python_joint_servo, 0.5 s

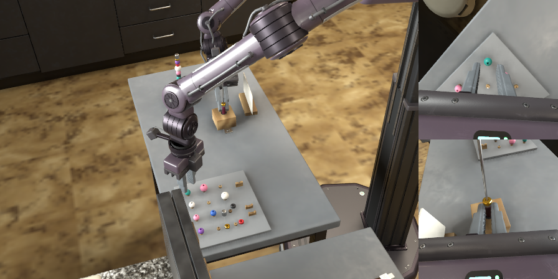R joints 40 15 -65 29 -61 33 -14, 457 -30 58, -9 86 -50, 99 10 0, 9. L joints 71 22 -125 45 -46 14 90, 558 277 55, 0 0 -100, -56 -83 0, 26. Torso joints 930. Base. Camera 450 1227 1067, 3 -74 -67, -100 0 -5
right.servo_j([0.698, 0.262, -1.139, 0.514, -1.062, 0.570, -0.240])
right.gripper.move(0.009)
left.servo_j([1.233, 0.385, -2.186, 0.781, -0.796, 0.242, 1.578])
left.gripper.move(0.026)
torso.move(0.930)
base.move(0.000, 0.000, 0.000)

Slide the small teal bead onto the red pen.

right.servo_j([0.697, 0.262, -1.139, 0.515, -1.062, 0.569, -0.239])
right.gripper.move(0.000)
left.servo_j([1.148, 0.296, -2.202, 0.601, -0.764, 0.304, 1.552])
